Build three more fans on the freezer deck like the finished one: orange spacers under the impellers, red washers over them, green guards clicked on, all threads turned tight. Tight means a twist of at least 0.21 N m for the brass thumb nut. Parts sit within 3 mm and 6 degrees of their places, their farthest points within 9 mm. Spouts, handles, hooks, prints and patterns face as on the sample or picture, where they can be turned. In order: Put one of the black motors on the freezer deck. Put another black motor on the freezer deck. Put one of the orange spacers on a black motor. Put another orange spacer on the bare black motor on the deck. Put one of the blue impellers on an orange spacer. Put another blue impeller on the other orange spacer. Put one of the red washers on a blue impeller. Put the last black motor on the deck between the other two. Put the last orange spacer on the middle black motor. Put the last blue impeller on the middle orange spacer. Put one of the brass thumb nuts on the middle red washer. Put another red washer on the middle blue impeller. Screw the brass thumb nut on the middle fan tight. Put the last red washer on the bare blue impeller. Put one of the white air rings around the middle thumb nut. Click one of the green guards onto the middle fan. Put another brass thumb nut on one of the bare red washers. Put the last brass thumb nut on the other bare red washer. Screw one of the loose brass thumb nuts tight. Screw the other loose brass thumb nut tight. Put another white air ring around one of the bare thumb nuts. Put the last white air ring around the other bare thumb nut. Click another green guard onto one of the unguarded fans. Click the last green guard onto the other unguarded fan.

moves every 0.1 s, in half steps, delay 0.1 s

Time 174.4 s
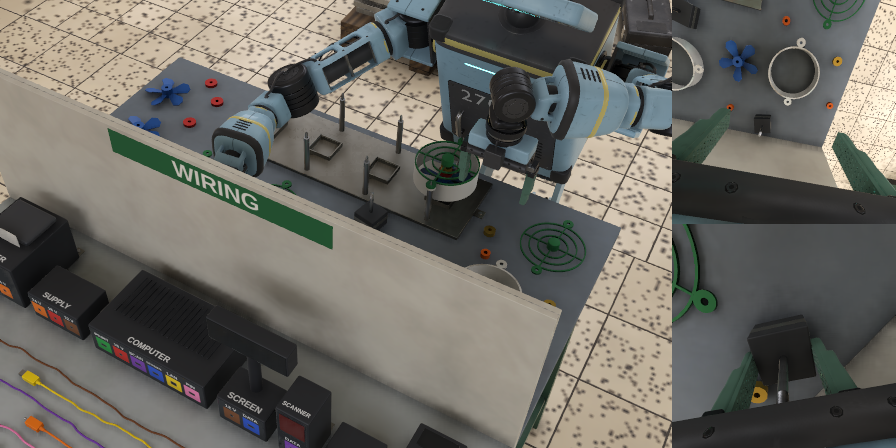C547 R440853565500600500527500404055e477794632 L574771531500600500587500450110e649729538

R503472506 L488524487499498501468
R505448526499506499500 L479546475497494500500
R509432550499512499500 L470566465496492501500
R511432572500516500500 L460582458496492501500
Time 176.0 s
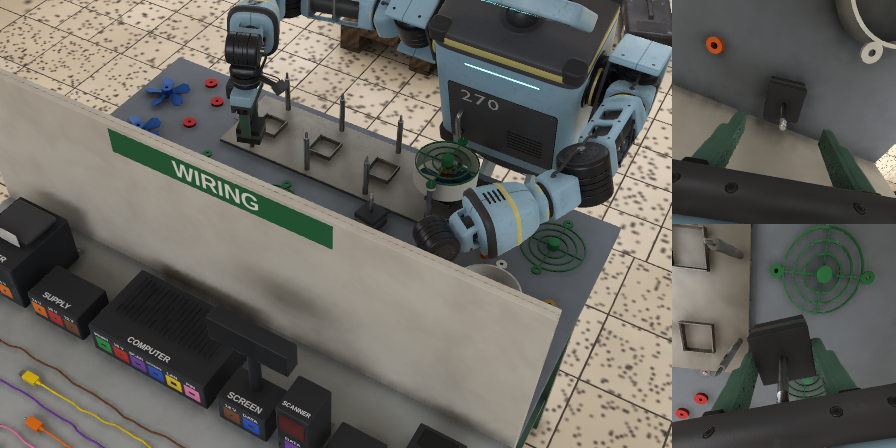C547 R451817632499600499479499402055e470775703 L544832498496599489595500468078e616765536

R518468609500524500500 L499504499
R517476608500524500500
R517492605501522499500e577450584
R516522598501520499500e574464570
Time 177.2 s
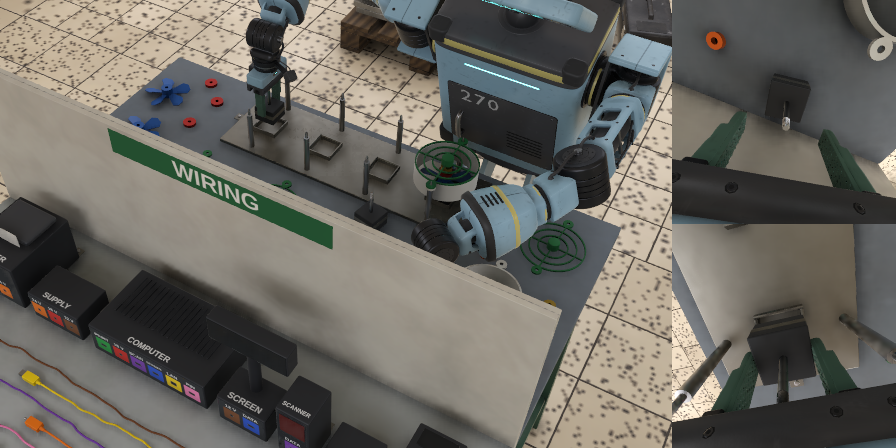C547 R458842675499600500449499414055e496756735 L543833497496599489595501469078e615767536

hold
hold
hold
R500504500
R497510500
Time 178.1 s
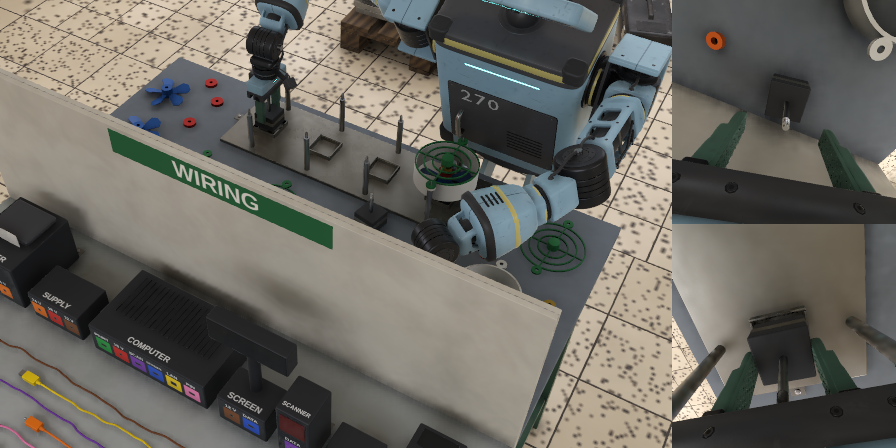C547 R457847675499600500449499414055e494757734 L543833497496599489595501469078e615767536

R499512499
R500508500
R503504500
hold
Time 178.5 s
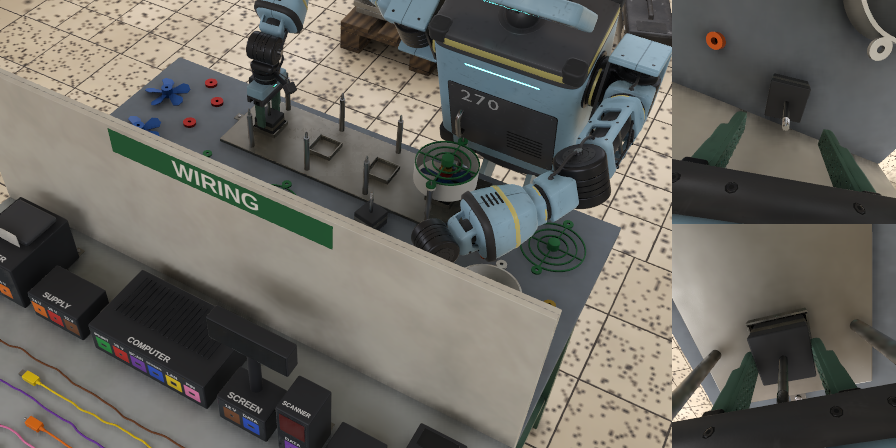C547 R457850675499600500449499414055e493757733 L543833497496599489595501469078e615767536

hold
hold
R500502500500500500514 L500516500
L501534499
L500556497
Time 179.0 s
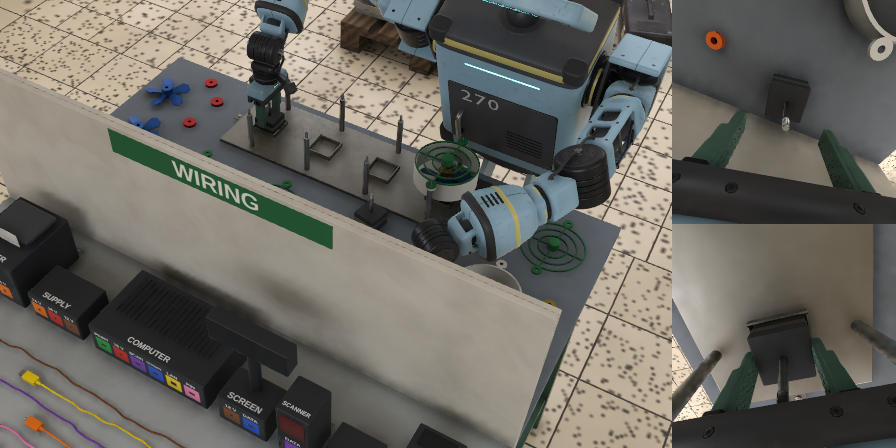C547 R457850675498600500449499414056e493757733 L543834497495599489595501469078e614768536

L500566497499498499500
L501564499
R500498500 L501550499500500500500
R500486500 L500534500
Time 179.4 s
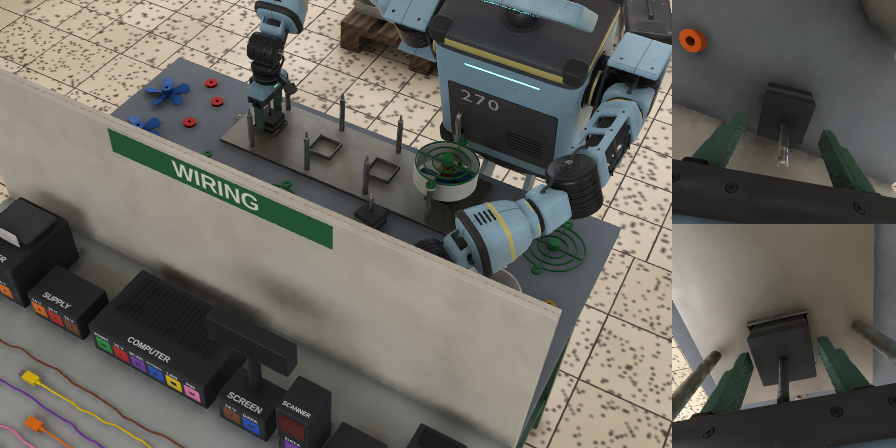C547 R457850675499600500449499414069e493757733 L544847496496599488595500469078e612775537

R500470500 L500520500500500500466
R500444500e519492515 L500508500
R501422499e525492518
R503414492
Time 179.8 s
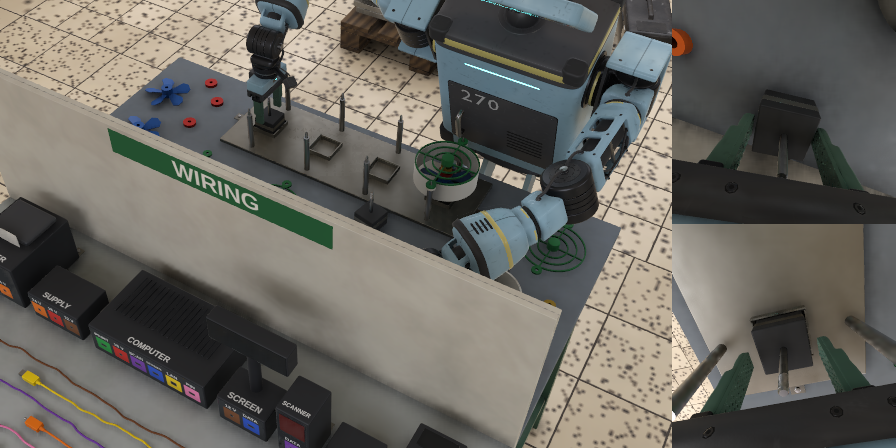C547 R457844675498600500449499414069e495756735 L544852496496599489595500469056e611779538

R508420479499500499473
R518434452
R530452424
R538470409
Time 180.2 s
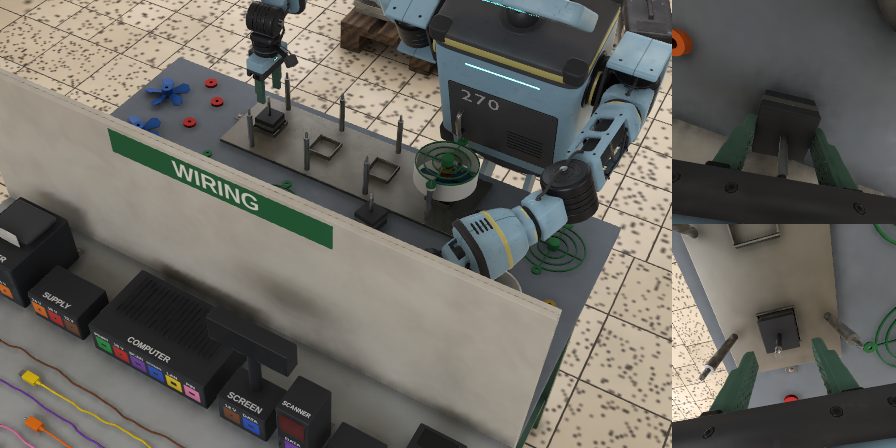C547 R460826670499600499449499414051e497754736 L544852496496599488595500469055e611779538

R542480402501500499500 L500498500
R547486401 L500488500e500484500
R551490402 L506474500500498500500
R555492407 L520452503499492501500
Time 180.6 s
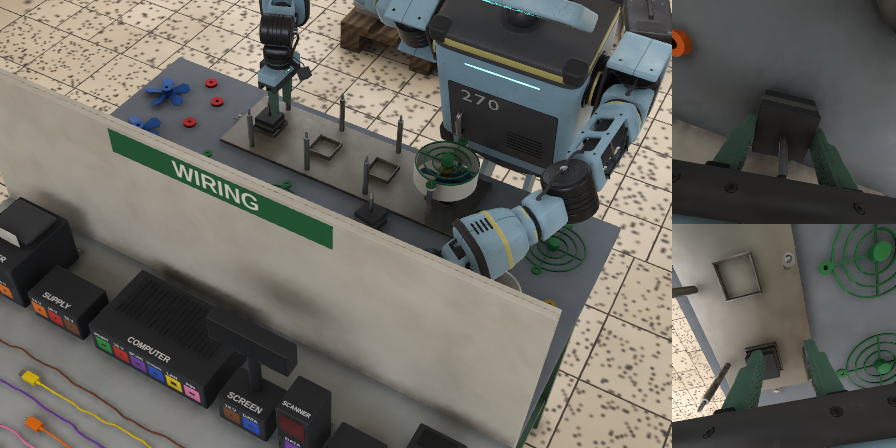C547 R469821649499600500449500414042e484761725 L544852496497599489595500469055e612778538

R559494408 L542438510501486501500
R562494408 L563432512503480503500
R565494411e455562386 L577440515501474504500
R567496414e467552377 L580458518500472503500
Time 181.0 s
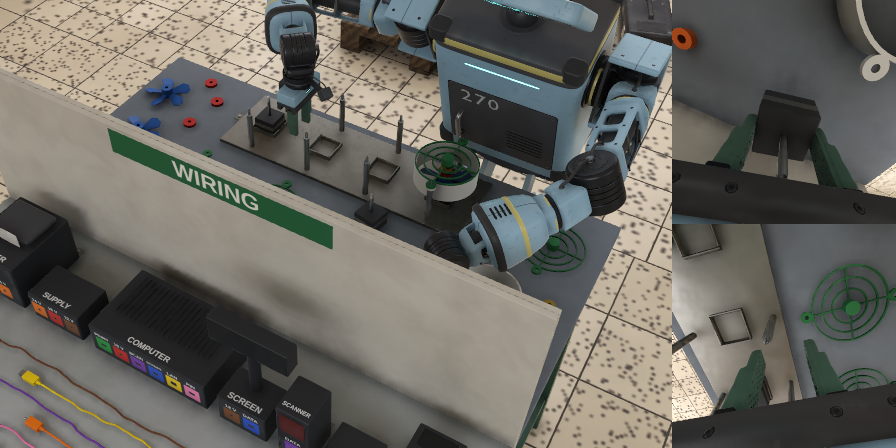C547 R481819629500600500449500414042e471775705 L552841498496599489598501479055e623766532

R572498419500498500500e477546376 L574474518501474501500
R574502421e487540375 L556490513501480501500
R577504424500500500500e496516377 L534496507501488501500
R580504427e502494385 L515498505
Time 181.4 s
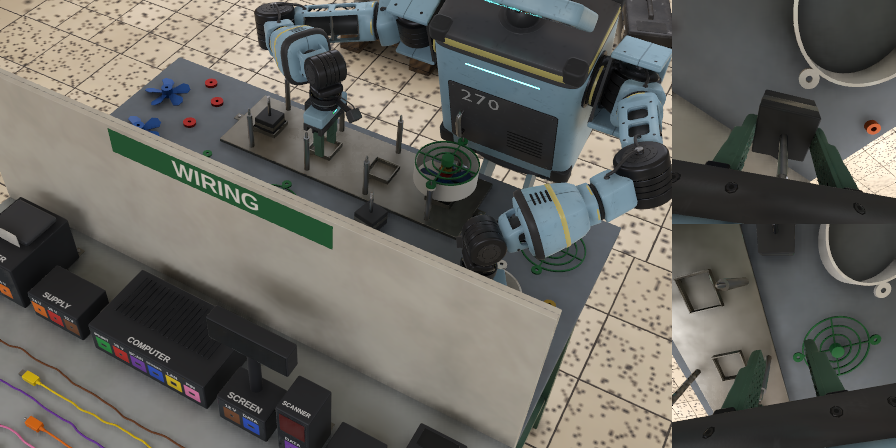C547 R497819610500600500449500414042e465785678 L567835501496599488600503497055e640758528

R583506430e510482389 L504496502500498500500
R588510436e519486392
R589512440e527484395
R591514442e533484398
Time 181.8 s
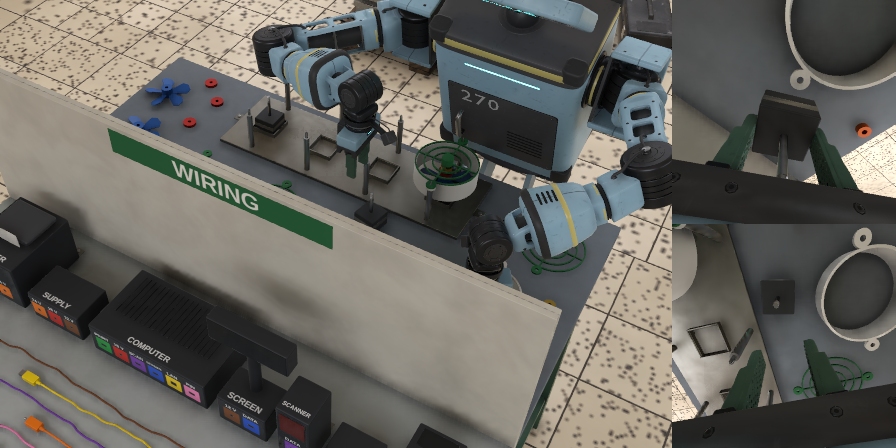C547 R515820595500600500449500414042e467783652 L569835502496599488600504500055e642757527

R592518446e542496399
R595520452500500500500
R596522456
R596526459
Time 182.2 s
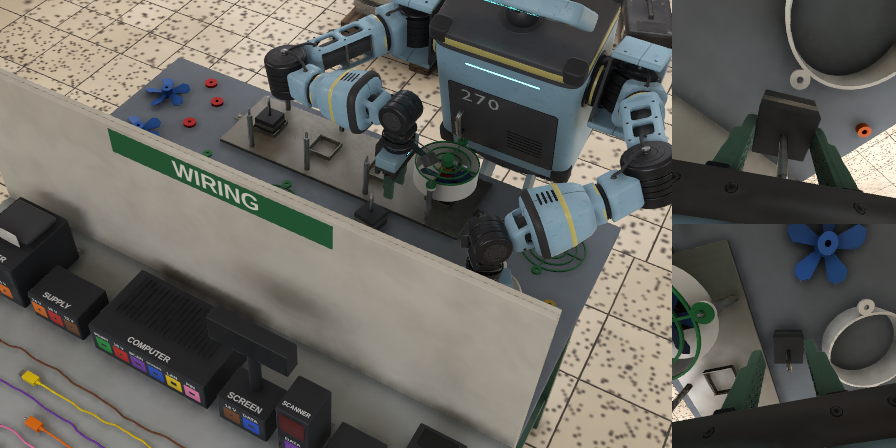C547 R535824583500600500449500414042e476782630 L569835502496599488600504500055e642757527

R596530462
R597534466
R598536470
R598540473
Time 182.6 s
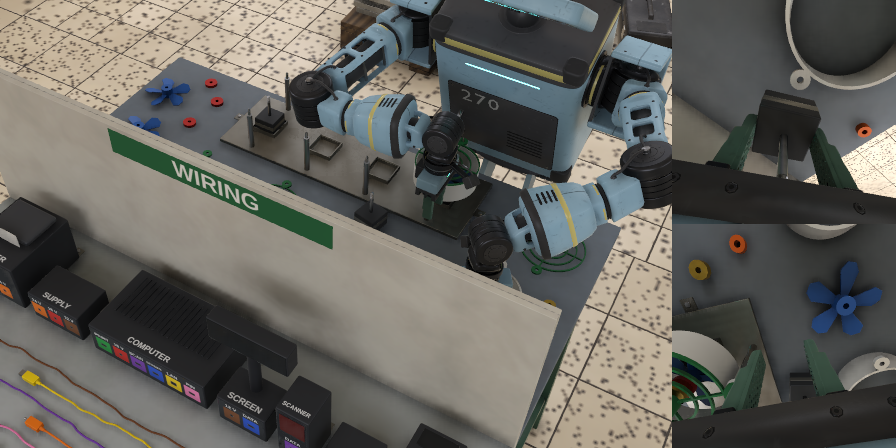C547 R557831574500600501449500414042e491786612 L569835502496599488600504500055e642757527

R595544476
R587544481
R577540485
R554532490
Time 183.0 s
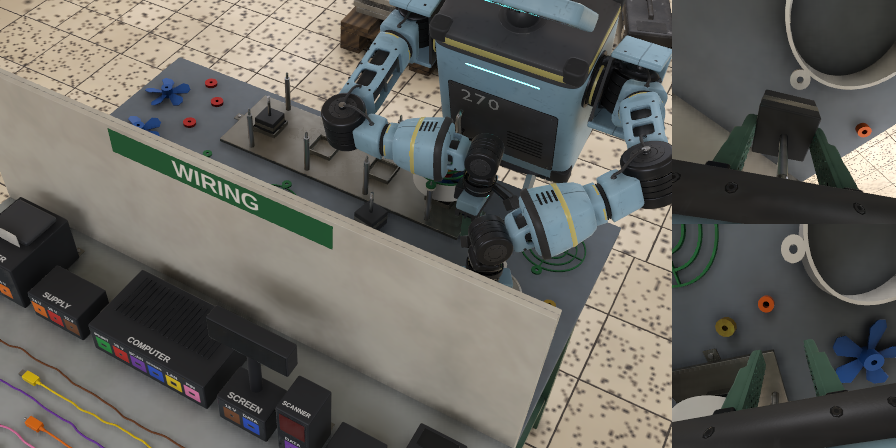C547 R577840568500600501449501414042e508792601 L569835502496599488600504500055e642757527

R533520494
R514508498
hold
hold
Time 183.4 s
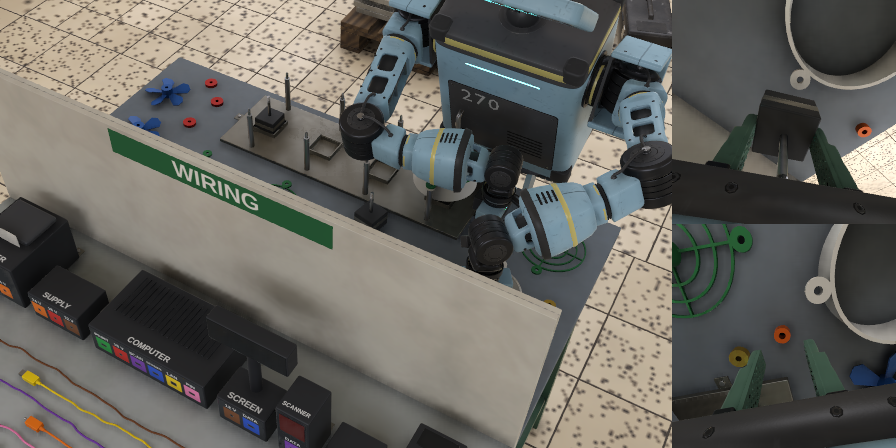C547 R586845567500600501449501414042e516794598 L569835502496599488600504499055e642757527

hold
hold
R500512503
R501524504
R501538504
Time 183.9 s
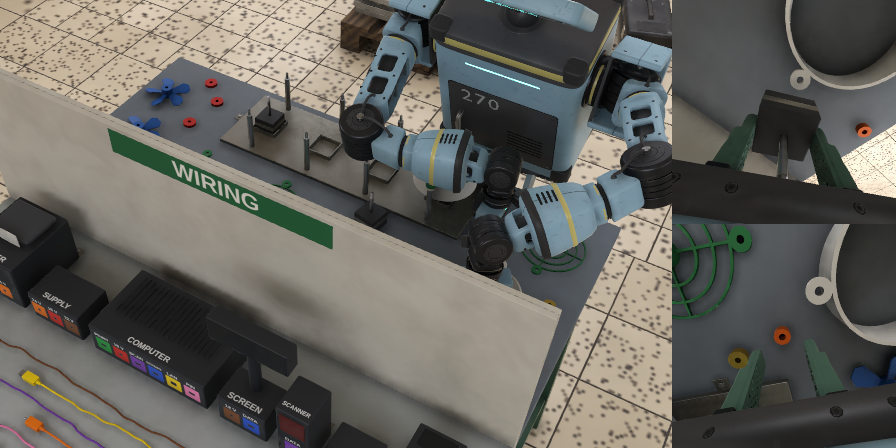C547 R586847567500600500449501414042e515795598 L569835502496599488600504500055e642757527

R501546504
R501546501
R500536500
R500524500
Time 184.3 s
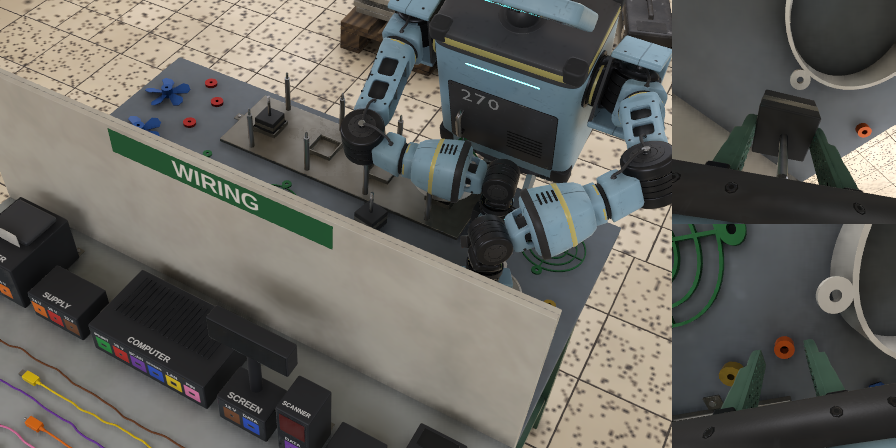C547 R586856567500600500449501414042e516799599 L569835502496599488600504500055e642757527

R501514501
hold
R500502500
R500500500497500500475
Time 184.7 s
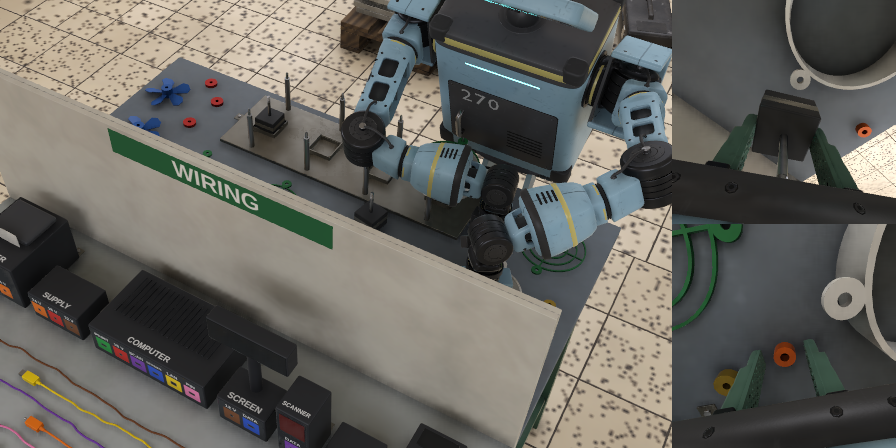C547 R586858567500600500449501414042e516801600 L569835502496599488600504500055e642757527

hold
R499500501500500500500
hold
R500498500
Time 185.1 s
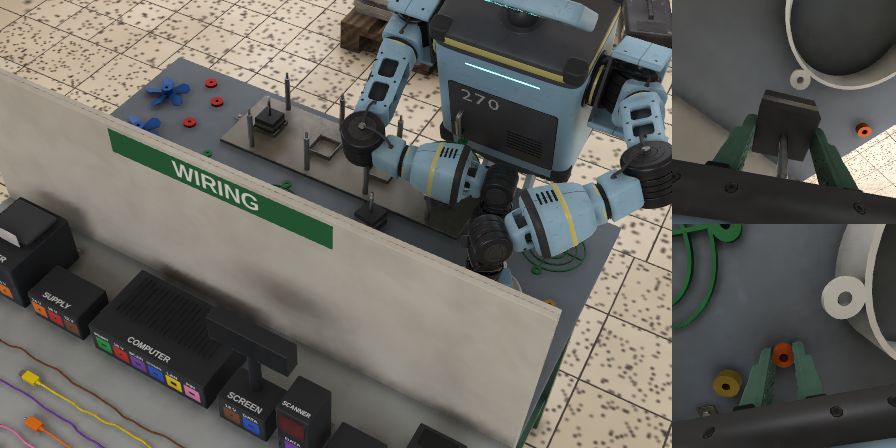C547 R586859567500600500449500414020e516801600 L569835502496599488600504500055e642757527

R500488500
R500472500500500500497
R500446500
R501422501
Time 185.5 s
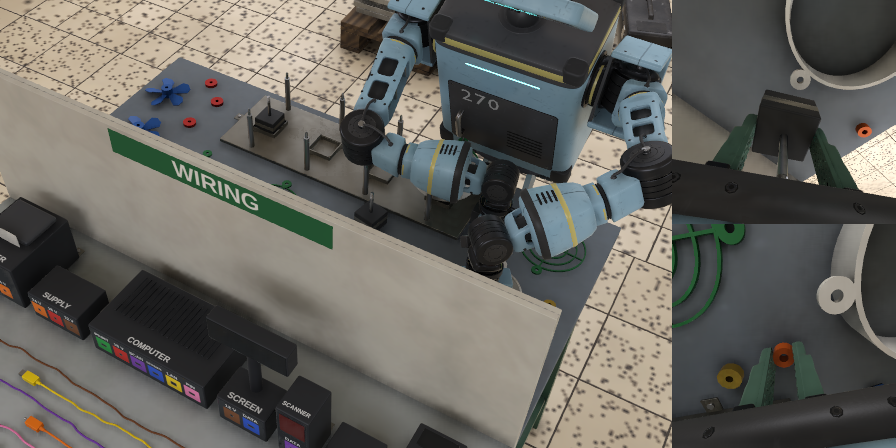C547 R586854567500600500449500414020e516800600 L569835502496599488600504500055e642757527

R501404501
R500396500
R500400500e500440486
R500414500e497424489
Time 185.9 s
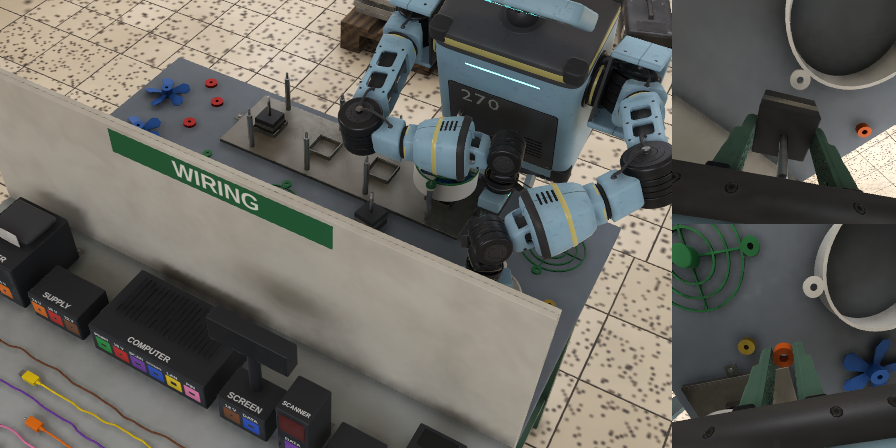C547 R586833567501600499449500414020e515790597 L569835502496599488600504500055e642757527

R500438500e499438493
R500460500e500466497
R501484501
hold
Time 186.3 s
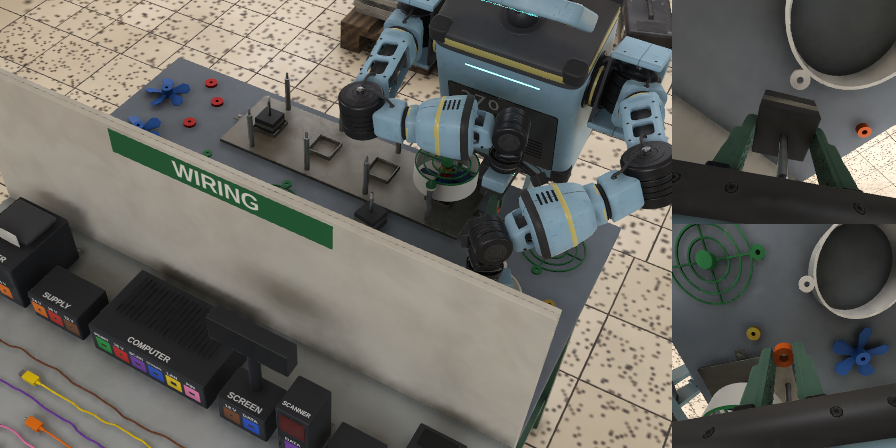C547 R586821568501600500449500414020e515778595 L569835502496599489600504500055e642758527

R500500500
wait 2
B499496496
B497490490
B494484482
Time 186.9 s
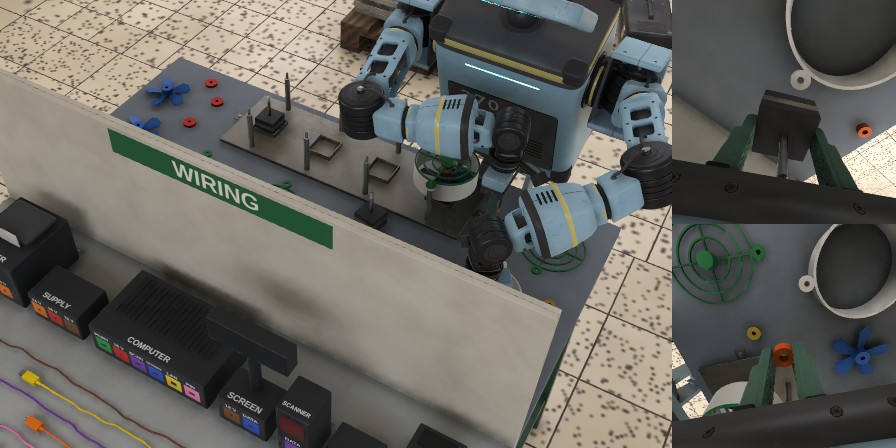C547 R586821568500600500449500414020e514777596 L569835502496599489600504499055e641758528

B492479475
B491474470
B489470466
B488467463
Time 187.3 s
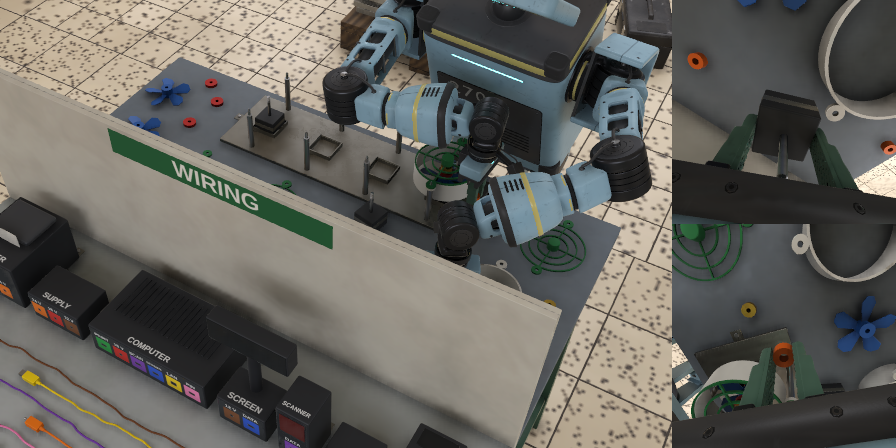C547 R574821577500600500443500418020e505777610 L552835513495599489600504492055e626758533

B488466462
B488466462
B488468463
B489471466
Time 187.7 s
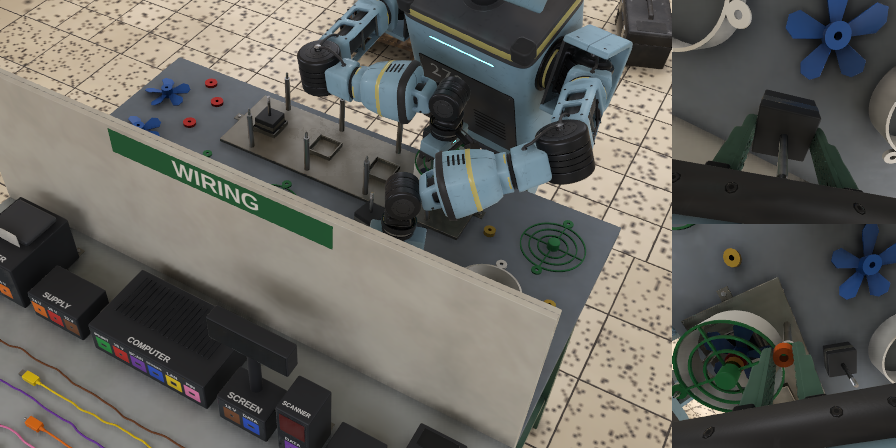C547 R556821594501600500434500425020e491777634 L527835532494599489598503481055e603758544

B491475471
B493479477
B495485483
B497492490
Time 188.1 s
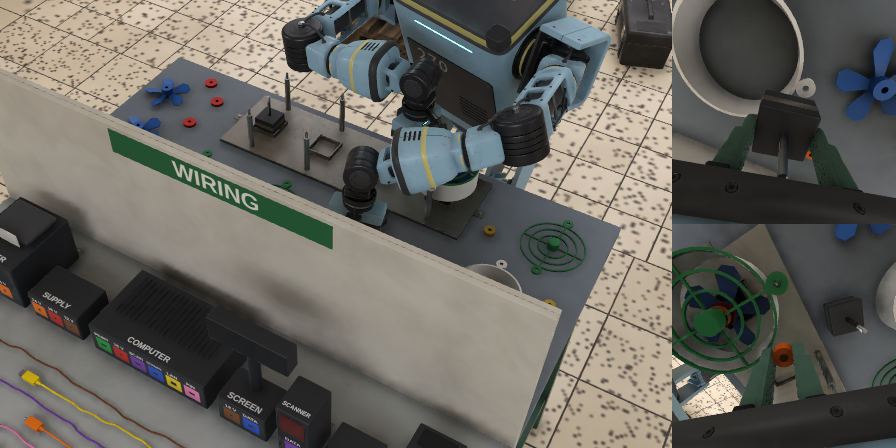C547 R543821608501600499427500431020e483777654 L509835550494599490596503472055e586758554

hold
hold
hold
hold
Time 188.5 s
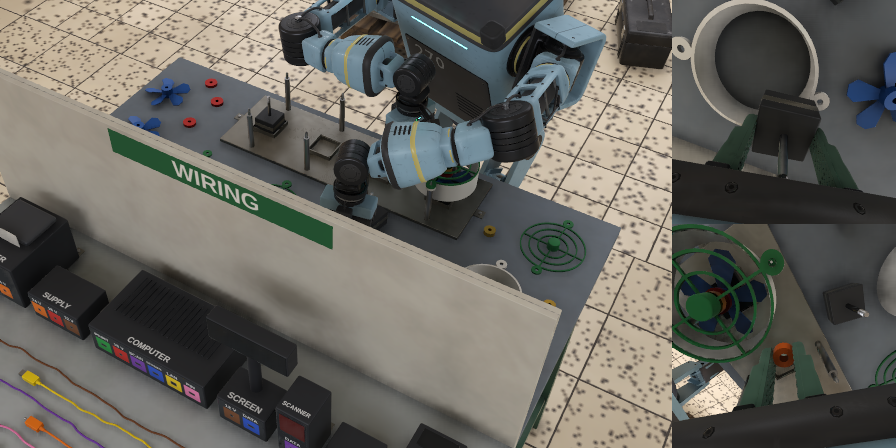C547 R542821611501600500426500433020e481777658 L506835553493599490595504470055e583758556

hold
hold
hold
R491500508 L503492509500496500500
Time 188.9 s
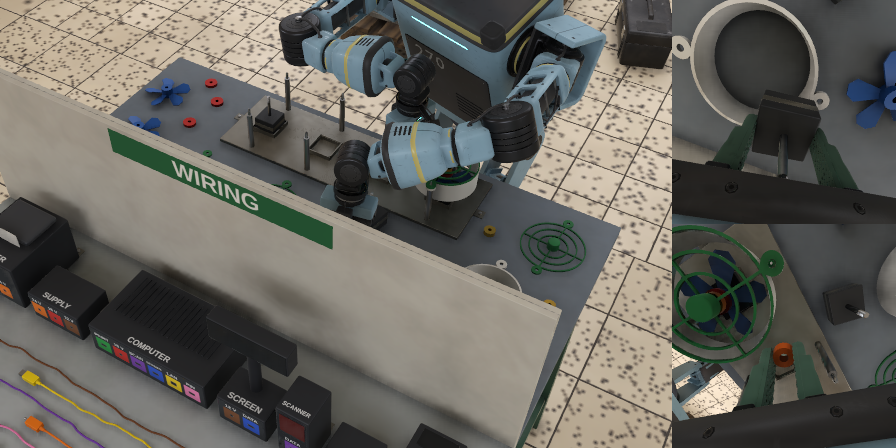C547 R542821611501600500426500433020e481777658 L506835553493599490595504470055e583758556

R478500518 L506486521500490500500
R459502533 L510474540501482499500
R441502545499500501500 L517466556501474499500
R426502556 L521462568503468500500
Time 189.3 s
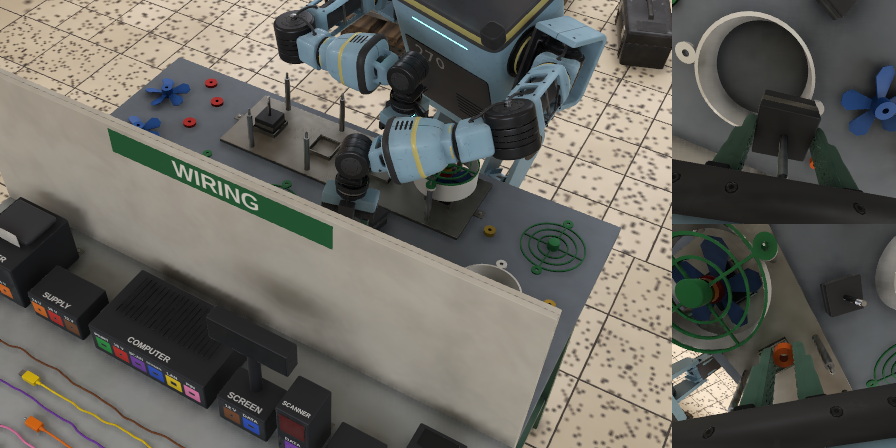C547 R537821614500600499426500433020e477778662 L507833557494599490597503478055e583755556

R419504563 L522462573504464499500
R418504564499500501500 L522462576503462497500
R418504564 L522462576501462499500e495456518
R418504564500500503500 L522464576501464499500
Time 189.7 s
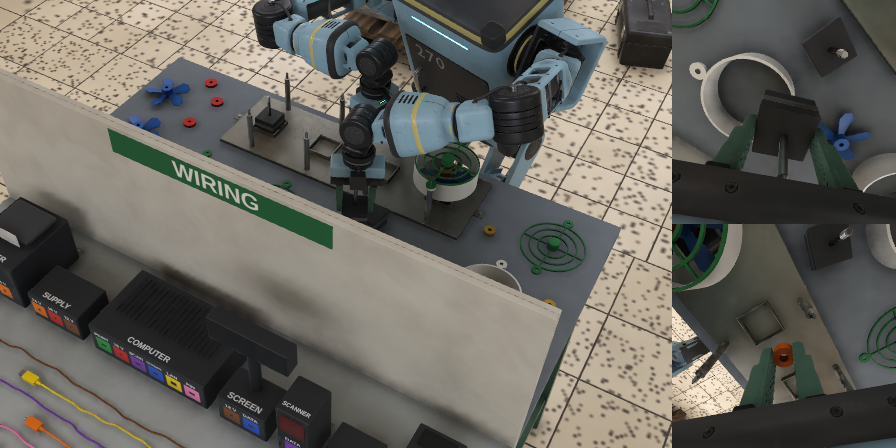C547 R520822627499600498426498433020e463779680 L512825573497600491600503504055e584748558

R418504564 L523464577501464499500
R418502564 L522466576500462497500
R418502564499500501500 L522466576500462497500
R418504564 L522468576500462497500e486462529
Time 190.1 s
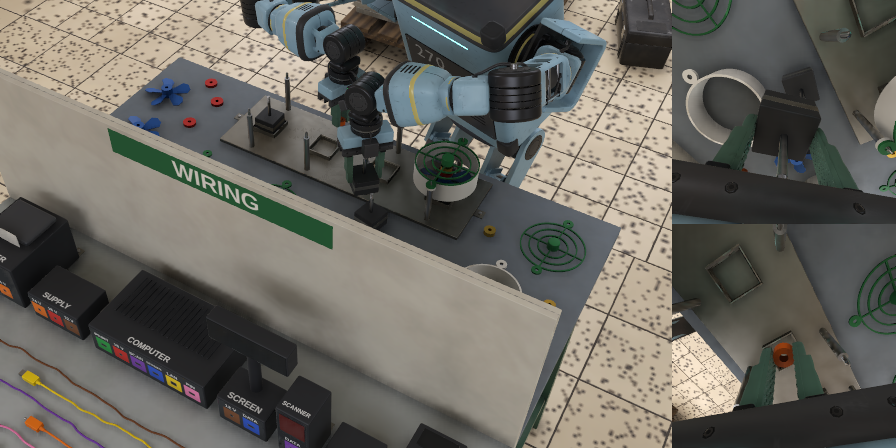C547 R501823641498600497426497433020e454780702 L517818590501600491595502531055e582739563

R418504564500500503500 L522470576501464499500e485462534
R418502564 L522476576501464499500e483464535
R418504564499500501500 L523482574500462497500
R416502563 L522490576499462499500
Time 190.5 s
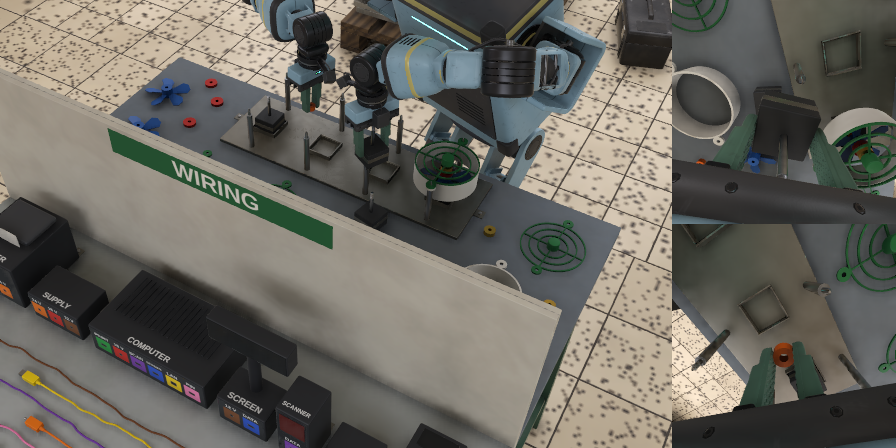C547 R483824656497600496426495433020e452780727 L522813606504600493583501556055e579732570

R419506563499500501500 L522508576497464497500
R425504557 L522528573497464497500
R434502549500500503500 L522550570499464499500
R452500534 L517574556499472499500e448514544
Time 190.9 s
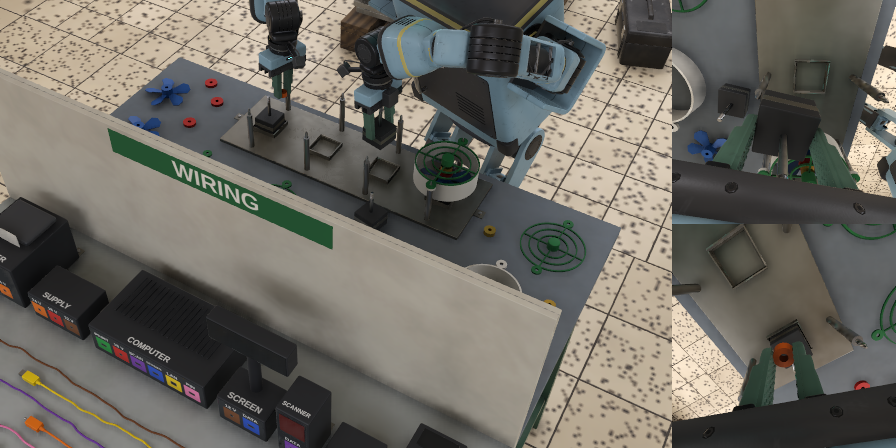C547 R465824670496600495426493433020e456779748 L526815623508599493564501577055e572727579

R471500522 L512590541500480497500e445528538
R487500510 L506592524501488499500e451538527
L504582513500494500500
R501500499 L504560504
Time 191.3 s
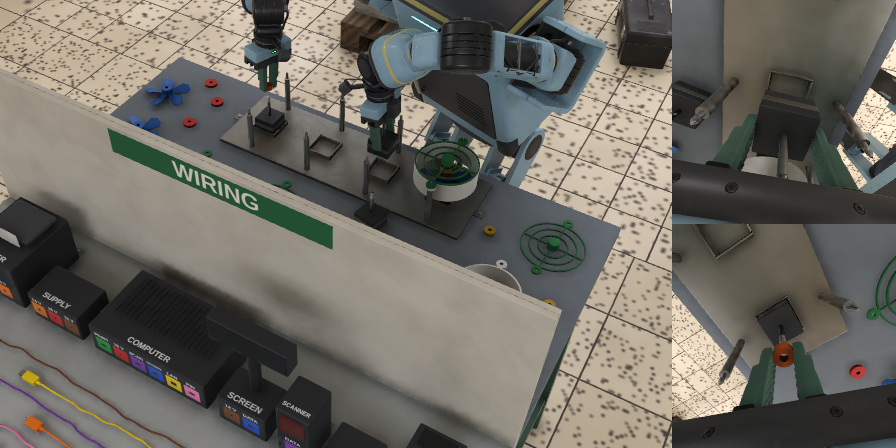C547 R458825675495600495426493433020e458778754 L529834632510599494550500586055e561733587

L501534501500498500500
L500512500
L500502500
L500498500
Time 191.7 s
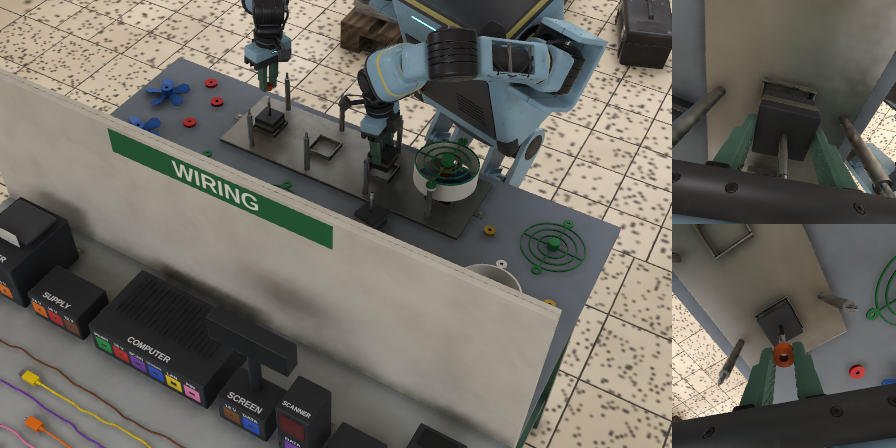C547 R458825675495600495426493433020e458778754 L529843633510599494549500587055e556738589

hold
R500502500
R500514500 L500504500
R499528501499500501500 L500510500499502501500
R499532501 L500514500
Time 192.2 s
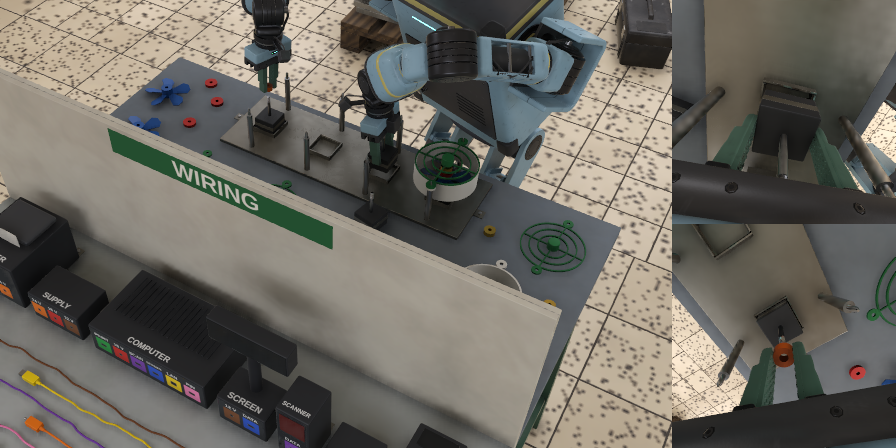C547 R458826675495600495426493433020e458779754 L529844633510599494549500587055e556739589

R501526501 L500514500
R501524501 L500516500
R501522501 L501516501
R501522501 L500514500
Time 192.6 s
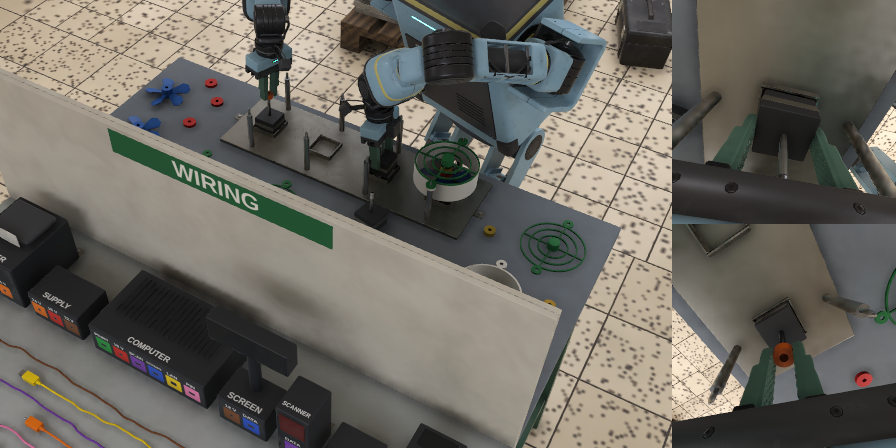C547 R458832675494600495426492433020e459781755 L529848633510599493550501587055e554741590

R501522501 L500510500
R500530500503500494500e497502491
R499538499507500490500
R499540499507500493500 L499498501
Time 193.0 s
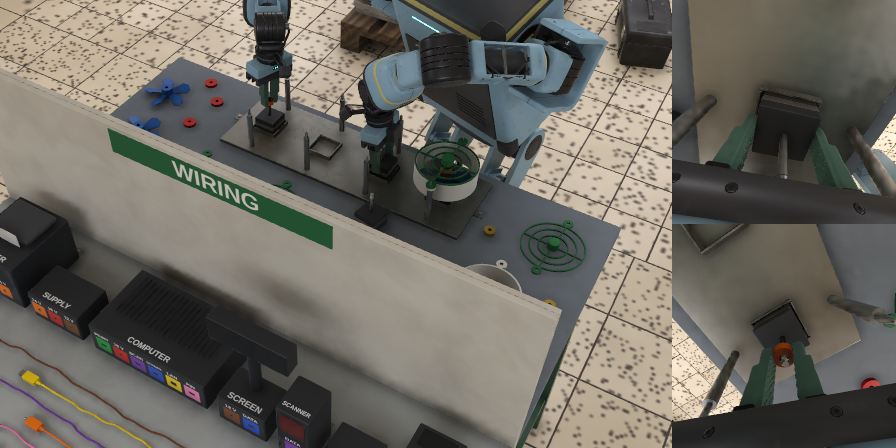C547 R458838675496600495426494433020e459782755 L529850633510599493549501587055e553742590

R500538500504500496500
R500526500
R500516500
hold
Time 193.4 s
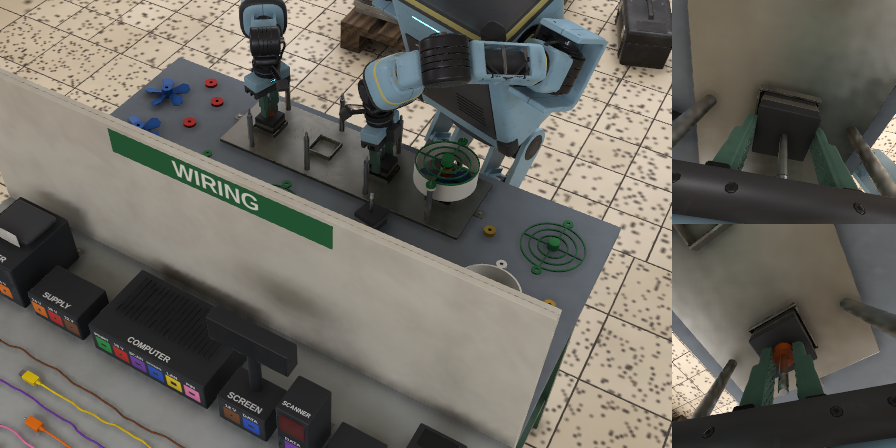C547 R458845675500600499426499432020e458784752 L529850633510599493549501587055e553742590

hold
R500502500500500500514 L500502500500500500514
hold
hold
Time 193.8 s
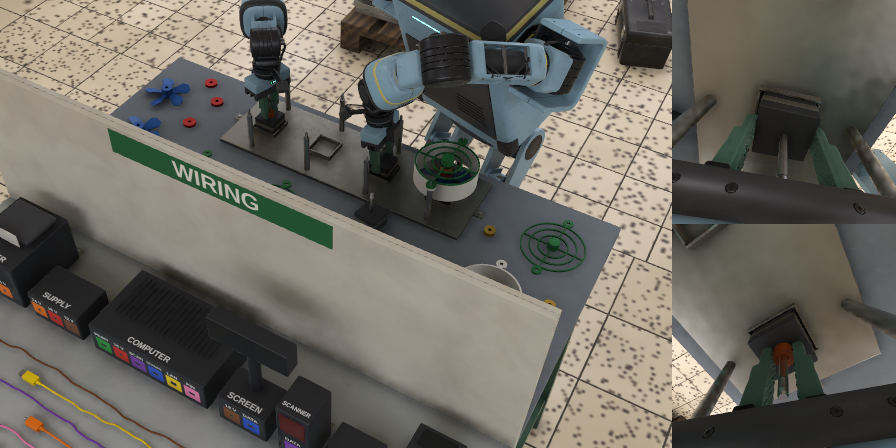C547 R458846675499600499426499432022e458784752 L529850633510599493549501587062e553742590

hold
R500498500 L500498500
R500488500 L500488500
R500474500 L500472500
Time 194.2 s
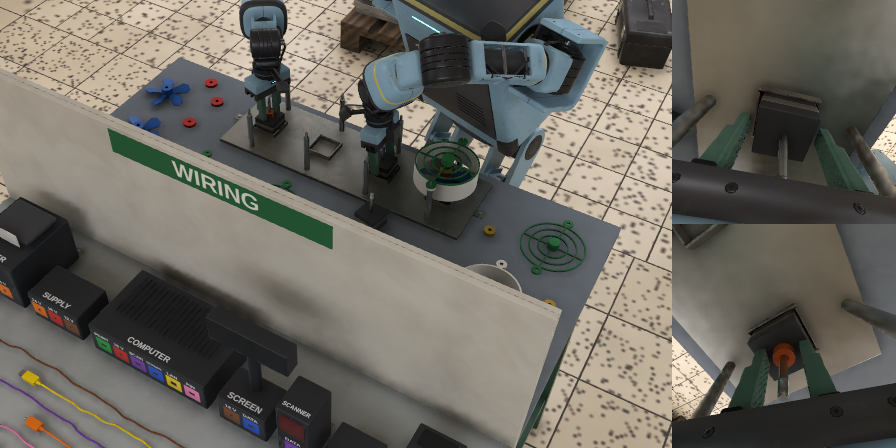C547 R458846675499600499426499432034e458785752 L529850633510599493549501587069e553743590

R500450500 L500446500
R497430500500502500514 L500424497
R489430505 L500408492e543448484
R476442512500504500500 L499406484500502500473e549452479
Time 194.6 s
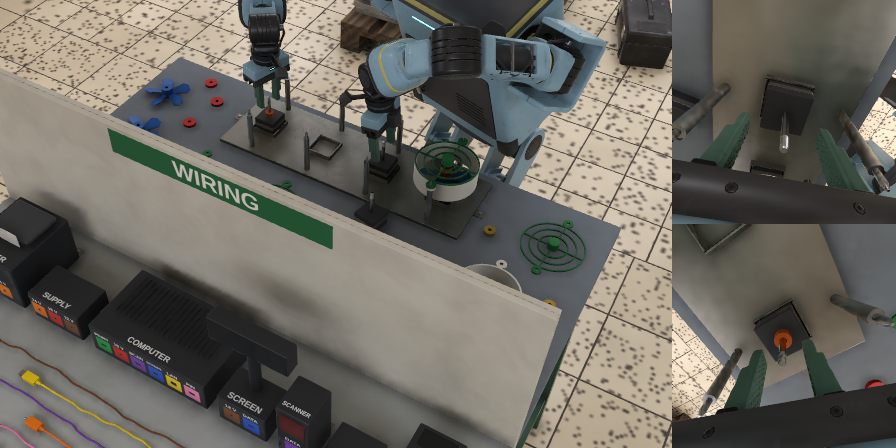C547 R457834675499600499426499433046e458782753 L529837632510599493549501587069e558736588

R450464525500508500500 L497422459501504501500e556466463
R425484538501512499500 L495444431503506500500e559482449
R411498543501516499500 L493472411503508500500
R408508543500516500500 L492494398501510501500
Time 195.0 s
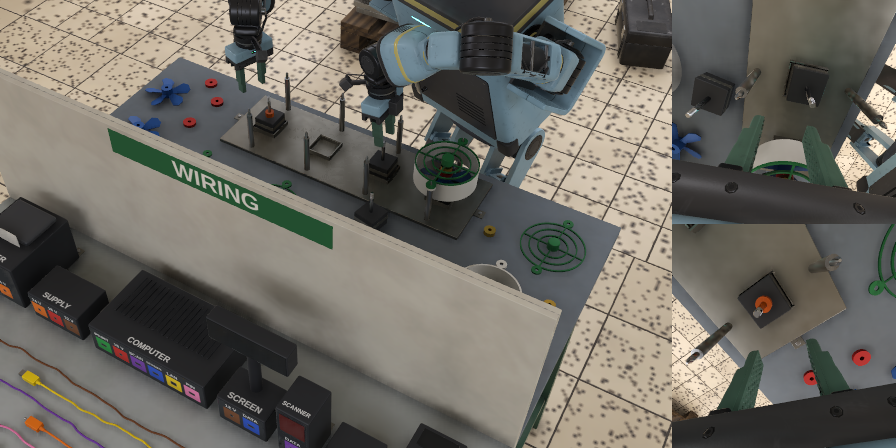C547 R445827682500600499421499438048e459778757 L529821622509599494552500585042e570728580

R408518546500516500500 L492512392501510501500
R408518546500516503500 L490518394503510503500
R408520546500516503500 L493522397503510503500
R408522546501516501500 L492524398501512501500e538528461
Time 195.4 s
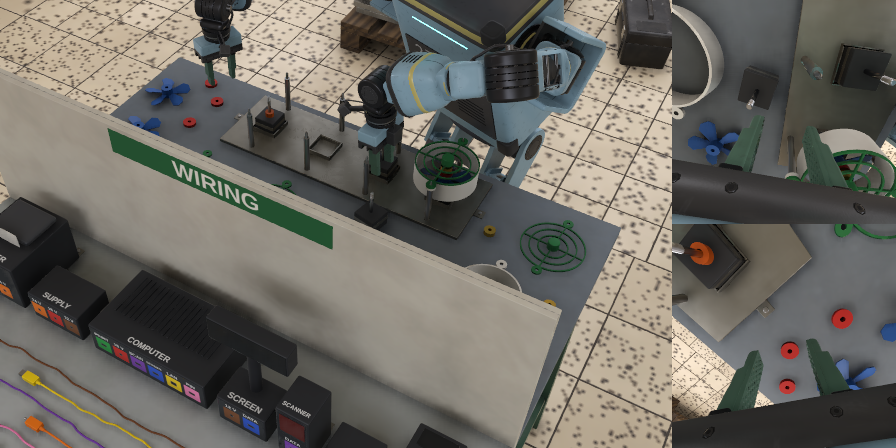C547 R425831692500600499414499449048e461779760 L527824598507600496559499581042e581734567

R410524544500516500500e493500487 L490524396500512503500e532528467
R410526544500514500500 L490524396501510504500e531534468
R408524543500514503500 L492522395503510503500e531538468
R413528541501516501500 L492526395501510501500
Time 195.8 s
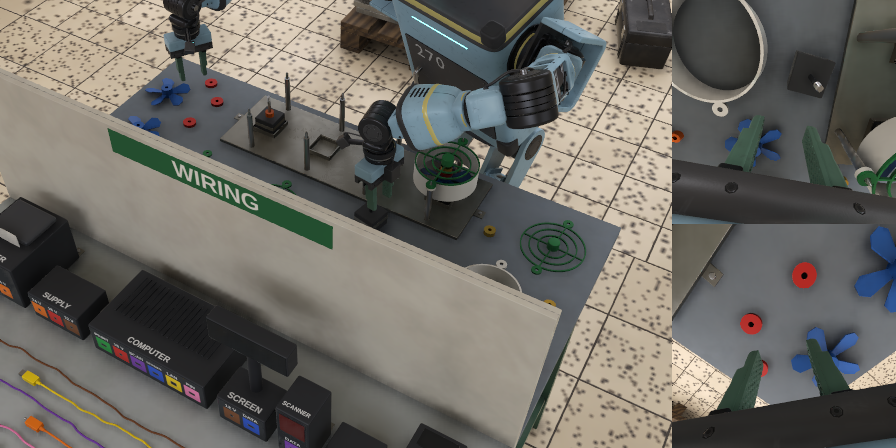C547 R405836702501600499409500459048e460779758 L525829576504600497565499576042e589741559

R420524537501514501500 L490524396500510503500
R430522533501512501500 L492528398500510503500e521554475
R447514523500508503500 L492526398501510504500e510554479
R467508512499504501500 L493528397503510503500
